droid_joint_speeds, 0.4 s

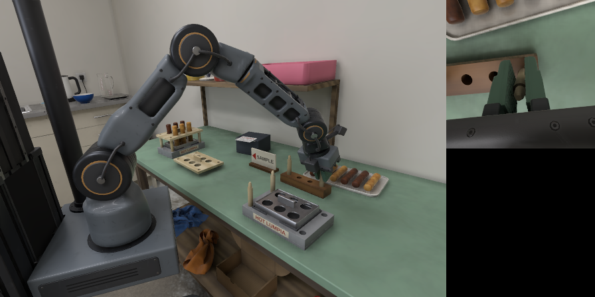R joints 3 37 94 27 28 131, 633 13 817, 41 19 -89, 42 -91 0, 13. Torso joints 383. Base. Camera 189 -555 1155, 23 91 -34, 96 -26 -7

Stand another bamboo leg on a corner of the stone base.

[0.01, -0.08, -0.02, -0.05, 0.11, 0.06, 1.00, 0.000, 0.000, 0.000, 0.000]
